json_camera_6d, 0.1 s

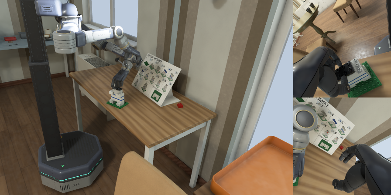R -88 -193 1309, -6 88 46, 87 -18 46, 53, tips 15 13 124, 24 81 125, 6 81 125, -10 40 66, -21 39 60. L -203 -60 1484, -11 88 46, 56 -33 76, 16, tips 17 -24 107, 17 -67 109, 6 -45 63, -10 -42 56, -22 -42 51. Base. Camera 765, 6 -88 -46
{"right": {"position": [-0.088, -0.193, 1.309], "rotation": [-0.488, -0.431, 0.759, 0.871, -0.183, 0.456], "gripper": 0.053, "thumb": [0.015, 0.013, 0.124], "index": [0.024, 0.081, 0.125], "middle": [0.006, 0.081, 0.125], "ring": [-0.010, 0.040, 0.066], "little": [-0.021, 0.039, 0.060]}, "left": {"position": [-0.203, -0.060, 1.484], "rotation": [-0.823, -0.337, 0.457, 0.557, -0.326, 0.764], "gripper": 0.016, "thumb": [0.017, -0.024, 0.107], "index": [0.017, -0.067, 0.109], "middle": [0.006, -0.045, 0.063], "ring": [-0.010, -0.042, 0.056], "little": [-0.022, -0.042, 0.051]}, "base": [0.000, 0.000, 0.000]}

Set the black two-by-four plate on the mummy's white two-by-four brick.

{"right": {"position": [-0.088, -0.193, 1.309], "rotation": [-0.488, -0.431, 0.759, 0.871, -0.183, 0.456], "gripper": 0.052, "thumb": [0.015, 0.013, 0.124], "index": [0.023, 0.081, 0.125], "middle": [0.006, 0.081, 0.125], "ring": [-0.010, 0.040, 0.066], "little": [-0.021, 0.039, 0.059]}, "left": {"position": [-0.202, -0.061, 1.485], "rotation": [-0.823, -0.336, 0.458, 0.558, -0.326, 0.763], "gripper": 0.023, "thumb": [0.017, -0.019, 0.107], "index": [0.017, -0.072, 0.109], "middle": [0.006, -0.045, 0.063], "ring": [-0.011, -0.042, 0.057], "little": [-0.022, -0.042, 0.051]}, "base": [0.000, 0.000, 0.000]}
